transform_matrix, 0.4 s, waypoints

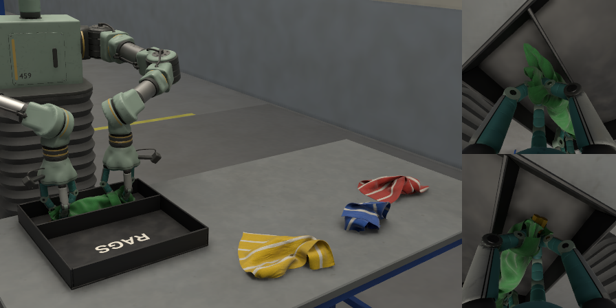R 598 -62 33, 0 0 -100, -100 -4 0, 10, tips 0 -22 145, 0 2 144, -15 4 144. L 595 102 44, 0 0 -100, 100 4 0, 3, tips 0 10 147, 1 -4 147, -12 -7 142. Base. Camera 1875 -304 655, -82 47 -34, 48 87 4
right matrix: 0.041 -0.999 0.002 0.598 -0.999 -0.041 0.001 -0.062 -0.001 -0.002 -1.000 0.033; gripper: 0.010; thumb: 0.000 -0.022 0.145; index: 0.000 0.002 0.144; middle: -0.015 0.004 0.144
left matrix: -0.041 0.999 -0.001 0.595 0.999 0.041 0.002 0.102 0.002 -0.001 -1.000 0.044; gripper: 0.003; thumb: 0.000 0.010 0.147; index: 0.001 -0.004 0.147; middle: -0.012 -0.007 0.142
base: 0.000 0.000 0.000

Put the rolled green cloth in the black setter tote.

right matrix: 0.041 -0.999 0.002 0.598 -0.999 -0.041 0.001 -0.062 -0.001 -0.002 -1.000 0.030; gripper: 0.012; thumb: 0.000 -0.003 0.136; index: -0.020 -0.012 0.125; middle: 0.009 -0.005 0.129
left matrix: -0.042 0.999 0.000 0.594 0.999 0.042 0.003 0.102 0.003 0.000 -1.000 0.043; gripper: 0.000; thumb: 0.000 0.001 0.141; index: -0.006 0.004 0.137; middle: -0.002 -0.001 0.139
